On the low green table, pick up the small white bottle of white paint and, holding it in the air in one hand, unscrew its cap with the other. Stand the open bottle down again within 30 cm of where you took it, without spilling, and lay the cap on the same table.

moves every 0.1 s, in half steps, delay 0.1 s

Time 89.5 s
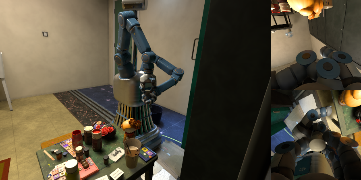C517 R525570482505600502403505475021t500478615i516522617m484522617e487457515 L521586471455504411589496455000t500520619i515512551m484514576e600558570

R502500504498466498500
R502500504498438498500t500512494
R500500504496412498500i498488494m503488494
R500500504494396498500t500513493i498487494
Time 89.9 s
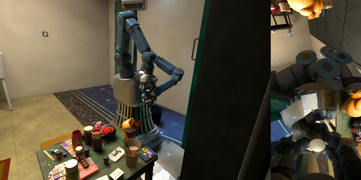C517 R525570482505600502423505437021t500478615i515522617m483521617e485457514 L521586471455504411589496455000t500520619i515512551m484514576e600558570

R500500504494390498500
R498500504494388496500e464510480
R498500504496388496500
R498500502494388498500
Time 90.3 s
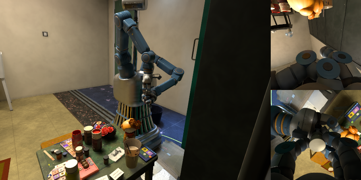C517 R524570482505600502495502400021t500478615i515522617m483521617e479459511 L521586471456504411589496455000t500520619i515512551m484514576e600558570

R500502502494388498500
R500500500494388498500
R498500500494390498500
R500500500494390498500
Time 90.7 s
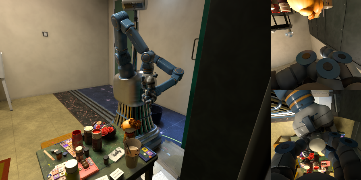C517 R524570482505600502571497430021t500478615i515522617m483521617e476460509 L521586471456504410589496455000t500520619i515512551m484514576e600558570

R500500500494388498500m505488495
R502500498494388498500
R502500498494388498500e470518482
R502500500494388498500
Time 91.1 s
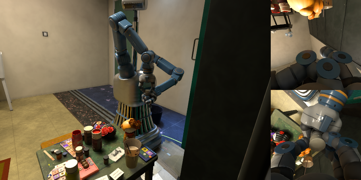C517 R524570481505600502600495507021t500478615i516522617m484521618e472463507 L521586471456504411589496455000t500520619i515512551m484514576e600558570

R502502500494388498500
R504500500494388498500i496487493m504488493
R506500500494388498500
R504500500494388498500
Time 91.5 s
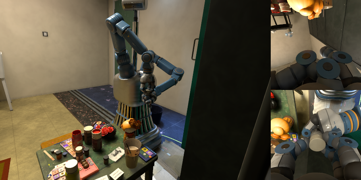C517 R524570481505600502561495579021t500478615i516522617m484521617e468466504 L521586471456504410589496456000t500520619i515512551m484514576e600558570

R504498502494388498500
R504496502494388498500
R504494502494388498500e470522486
R504494502496402498500 Lm498463452
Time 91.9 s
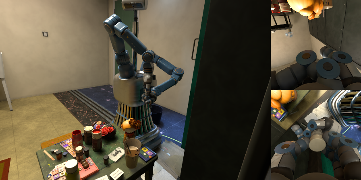C517 R525569481505600502481499598021t500478615i516522617m484521617e464469502 L521586471456504411589496455000t500520619i515512551m484514576e600558570

R502490502498446500500
R502486502498484500500
R502484502
R500488502500500500500
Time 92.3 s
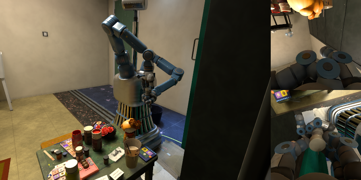C517 R525565481505600502458501591021t500478615i516522617m484521617e463469502 L521586471456504411589496455000t500520619i515512551m484514576e600558570

R500494502
Ri495488494m505488494
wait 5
R502504500
hold
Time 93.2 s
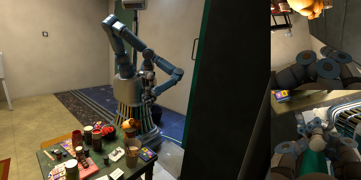C517 R525564481505600502458501591021t500478615i516522617m484521617e463468503 L521586471456504410589496455000t500520619i515512551m484514576e600558570

hold
hold
R480498494500506502500
R456496486498512502500i494487493m506488494
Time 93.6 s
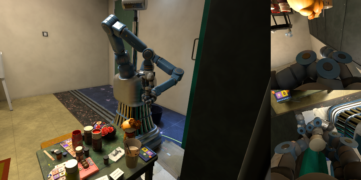C517 R523564480505600502459500591021t500478615i516522617m484521617e462468503 L521586471456504410589496455000t500520619i515512551m484514576e600558570

R428496476496520502500
R408498469496526504500
R396500463496532506500
R390504463494536506500
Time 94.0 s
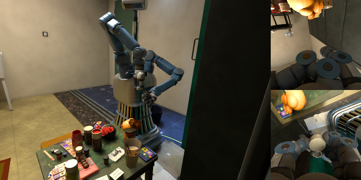C517 R504564473502600498477502597021t500478615i516522617m485521617e455462512 L521586471456504410589496455000t500520619i515512551m484514576e600558570

R388508463492538504500
R388512463492540504500
R386518463490542504500
R388520463490542504500
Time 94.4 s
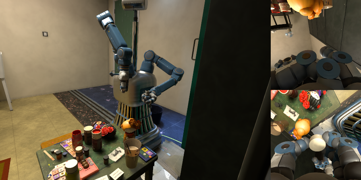C517 R479566464498600492507508599021t500478615i516522617m485521617e450459518 L521586471456504410589496455000t500520619i515512551m484514576e600558570

R390524463490544504500 Lm499463452
R390528463488544502500e464528488
R390532465488544502500
R392534465488546502500
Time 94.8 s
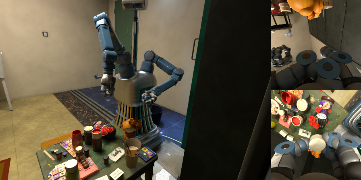C517 R454572456493599486539516591021t500478615i516522617m485521617e444462518 L521586471456504410589496455000t500520619i515512551m484514576e600558570

R396540465486546500500 Lm499463452
R396544465486544500500
R396548465486544498500
R400552465484542498500
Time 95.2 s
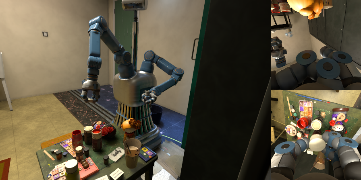C517 R431581447488597480568523570021t500478615i516522617m485521617e438470513 L521586471456504410589496455000t500520619i515512551m484514576e600558570

R402560467484542498500
R406564467484540498500
R410570467486538496500i493487493
R416576466486538496500
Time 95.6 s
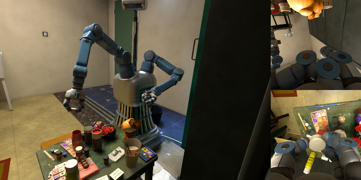C517 R409595440483595474586527544021t500478615i516522617m485521617e430484506 L521586471456504410589496455000t500520619i515512551m484514576e600558570

R422584468484536496500 Lm498463452
R430590468484532496500
R438596470486528496500
R448600470490524496500
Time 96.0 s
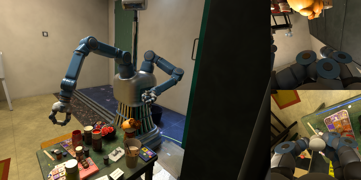C517 R392614432479593469595527518021t500478615i515522617m485521617e424506501 L521586471456504410589496455000t500520619i515512551m484514576e600558570

R460602474494514498500
R472598480
R484578486498500500500
R494556494
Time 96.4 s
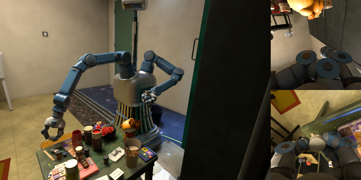C517 R384634427478592468596526511021t500478615i515522617m485521617e422533500 L521586471456504410589496455000t500520619i515512551m484514576e600558570

R500538498
R504526500t500510495i497490495m504490495
R506512502t500503499i498496499m502497499
Rt500499500i500501500m500501500
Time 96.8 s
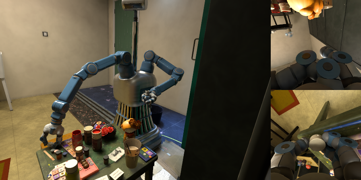C517 R383640426478592468596526511021t500477616i516521617m485521617e424543501 L521586471456504410589496455000t500520619i515512551m484514576e600558570

Rt500499500i500502500
Rt500499499i500503500m500502499
Rt500499500i500504501m501503500
Rt500497499i500506501m501505500
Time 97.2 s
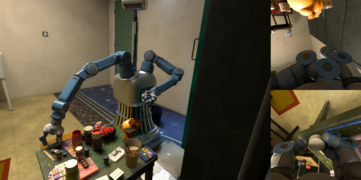C517 R383640426478592468596526511026t500474616i516522616m484523617e424543501 L521586471456504410589496455000t500520619i515512551m484514576e600558570

Ri500507501
Rt500497499i500508501
Rt500499500i500508502m500501500
Ri500508502
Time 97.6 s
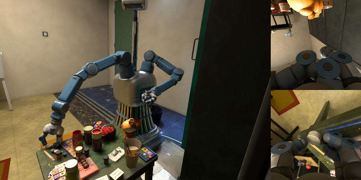C517 R383641426478592468596527511031t500472615i515524616m485527617e424543501 L521586471456504410589496455000t500520619i515512551m484514576e600558570

Rt500501500i500508502
Rt500501500i500509503
hold
Ri500509503
Lm498463452
R512488506i500509503
R516468510
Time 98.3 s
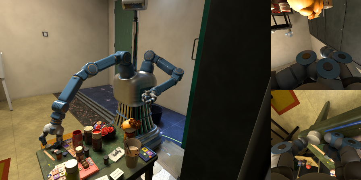C517 R383640426478592468596526512032t500472615i515528617m485527617e424542501 L521586471456504410589496455000t500520619i515512551m484514576e600558570

R522440514i501507502
R530416520i501500500m500501500
R542404526t500499501i500495499
R552400532502496498500
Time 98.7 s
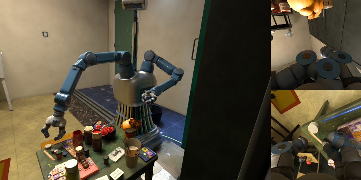C517 R388624430478592468596527511035t500472615i516532619m485527617e423517499 L521586471456504410589496455000t500520619i515512551m484514576e600558570

R562402534504492496500i499495499e504400518
R570408536506492494500e506410526
R578414536506492494500
R584418536506490494500
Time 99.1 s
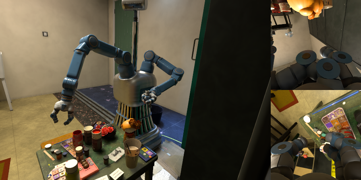C517 R402603438483594469596523517034t500471616i515528618m485528617e427492504 L521586471456504410589496455000t500520619i515512551m484514576e600558570

R588422535506488492500
R590428537506488492500
R592434539508490492500
R596436539508488492500
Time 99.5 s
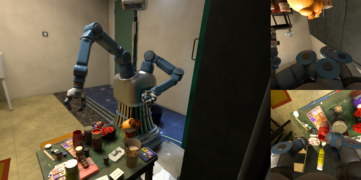C517 R421587446491596472595517525034t500471616i515528618m485528617e434474512 L521586471456504410589496455000t500520619i515512551m484514576e600558570

R598440539506488492500
R602444539506488492500
R604448539506488492500
R604452539506488492500
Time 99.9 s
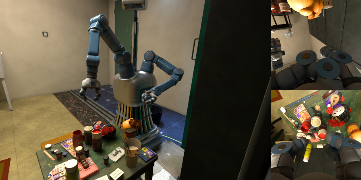C517 R442574454498597476594510533034t500471616i515528618m485528617e442462520 L521586471456504410589496455000t500520619i515512551m484514576e600558570

R606456539506488492500
R608458539504488492500
R610462539504488492500
R610466539504490492500
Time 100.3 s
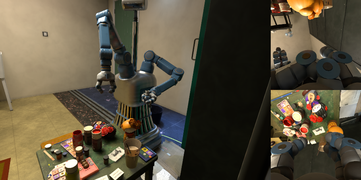C517 R465564463505598479591504542034t500471616i515528618m485528617e450454527 L521586471456504410589496455000t500520619i515512551m484514576e600558570

R610472539504490492500
R610476541504490492500
R612482539504490492500
R614488539504492492500
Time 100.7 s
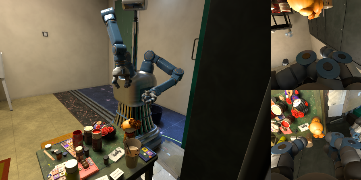C517 R488558471512598482588498548034t500471616i515528618m485528617e455451530 L521586471456504410589496455000t500520619i515512551m484514576e600558570

R614498537502494494500
R614508537502496496500
R608524535e510532434
R598540529
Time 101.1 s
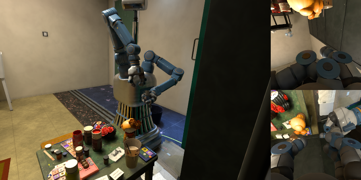C517 R512560479516597484586495551034t500471616i515528618m485528617e459454522 L521586471456504410589496456000t500520619i515512551m484514576e600558570

R574548520500500500500
R546546512t500501500i500499500m500499500
R522538506t500505500i500494500m500495500
R510532504
